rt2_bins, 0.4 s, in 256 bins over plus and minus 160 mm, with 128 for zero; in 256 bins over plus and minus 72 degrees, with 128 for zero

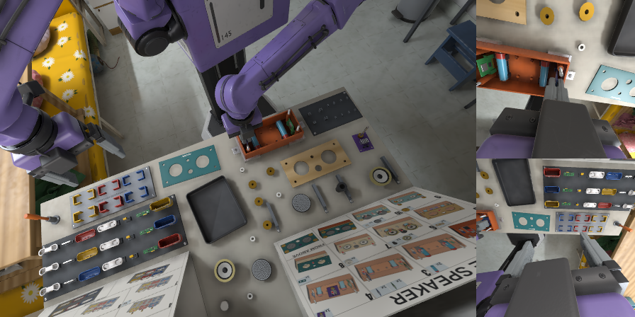R 334 -483 286, 0 0 -100, 0 -100 0, 94. L 360 -163 65, 0 0 -100, -22 -98 0, 4. Base. Camera 643 -291 685, -36 11 -93, 54 83 -11

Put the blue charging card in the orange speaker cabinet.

0 128 128 128 128 128 128 0 128 128 125 128 128 128 255 128 128 128
